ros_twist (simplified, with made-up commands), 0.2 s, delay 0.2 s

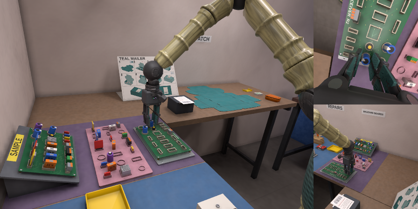R 646 -445 46, -1 4 -100, 90 44 1, 29. Base. Camera 650 370 448, -3 -93 -37, -100 1 6

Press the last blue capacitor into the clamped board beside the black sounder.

twist: {linear: {x: -0.001, y: -0.002, z: 0.001}, angular: {x: -0.04, y: -0.04, z: 0.00}}
gripper: {position: 0.029}
cmd_vel: {linear: {x: 0.000, y: 0.000}, angular: {z: 0.00}}
